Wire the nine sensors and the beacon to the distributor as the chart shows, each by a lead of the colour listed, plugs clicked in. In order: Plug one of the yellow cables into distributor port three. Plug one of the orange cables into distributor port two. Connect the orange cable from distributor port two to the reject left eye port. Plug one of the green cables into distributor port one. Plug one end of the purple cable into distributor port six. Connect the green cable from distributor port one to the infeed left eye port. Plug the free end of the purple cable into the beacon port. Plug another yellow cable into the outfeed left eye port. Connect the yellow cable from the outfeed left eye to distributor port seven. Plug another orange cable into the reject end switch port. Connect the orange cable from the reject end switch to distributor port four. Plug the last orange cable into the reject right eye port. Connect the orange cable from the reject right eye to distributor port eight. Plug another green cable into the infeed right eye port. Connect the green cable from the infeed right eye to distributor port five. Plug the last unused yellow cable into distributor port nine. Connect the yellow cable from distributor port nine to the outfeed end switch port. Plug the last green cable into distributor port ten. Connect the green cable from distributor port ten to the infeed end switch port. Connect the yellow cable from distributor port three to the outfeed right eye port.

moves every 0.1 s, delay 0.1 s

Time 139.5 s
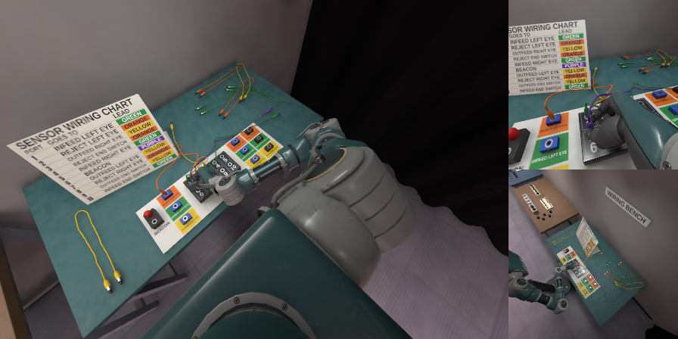C564 R443660309438577484475500597002t513535625i516559626m507545562r490544556l478542551e552605325 E456564

hold
hold
hold
R500501498
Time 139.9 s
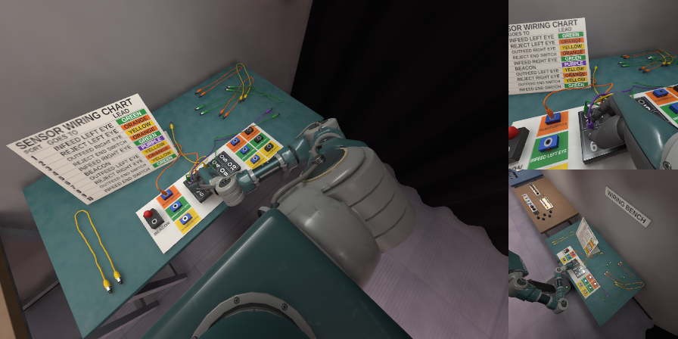C564 R443661309438577484475500597002t512535624i516559626m507545562r490544556l478542551e552605325 E456564

R500502497
R500503497
R500504498
R500505499
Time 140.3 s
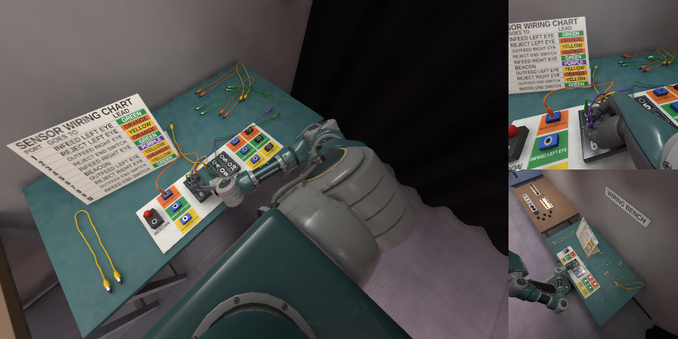C564 R443662309438577484475500597002t511535624i516559626m507545562r490544556l478542551e552606324 E456564

R500505499
hold
R500502499t503516495i502483494
Rt503518494i503481493
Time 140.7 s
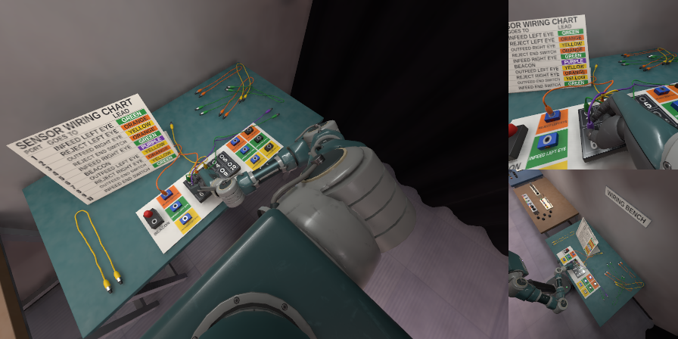C564 R443663309438577484475500597001t512535624i516559626m507545562r490544556l478542551e551606324 E456564

Rt504521492i504478491
Rt504524491i504476490
R500500499t504526489i501474488
Rt505528488i496474487
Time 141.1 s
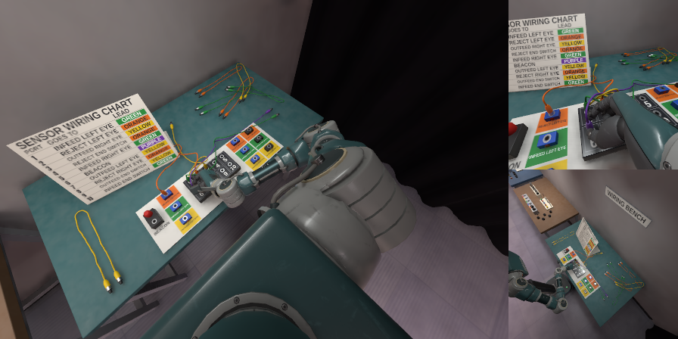C564 R443663308438577484475500597000t511537624i522558626m507545562r490544556l478542551e551606324 E456564

Rt509527489i502472487
hold
Rt511530487i504471486
R499501500t512534484i506468483
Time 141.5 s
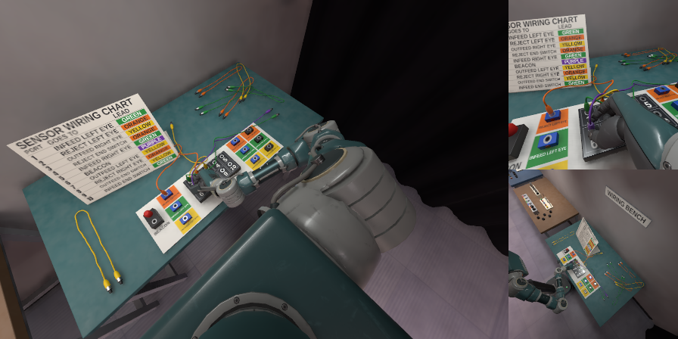C564 R443663309438577484475500597000t508536624i517558626m507545562r490544556l478542551e551606324 E456564

R498501501i506467482
R498502501
R499505500
R499506500t512535483
